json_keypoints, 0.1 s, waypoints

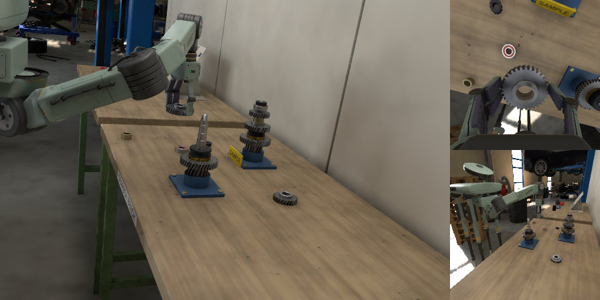R 654 170 169, 0 1 -100, 44 -90 -1, 85. Base. Camera 458 -1205 496, 24 92 -30, 97 -21 14
{"arm": {"points": [653.1, 169.3, 289.3, 630.5, 217.4, 169.6, 676.6, 123.2, 169.0]}, "base": [0.0, 0.0, 0.000]}

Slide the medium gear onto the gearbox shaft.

{"arm": {"points": [667.7, 95.7, 329.3, 649.8, 137.4, 209.2, 686.9, 53.8, 209.5]}, "base": [0.3, 0.0, 0.000]}
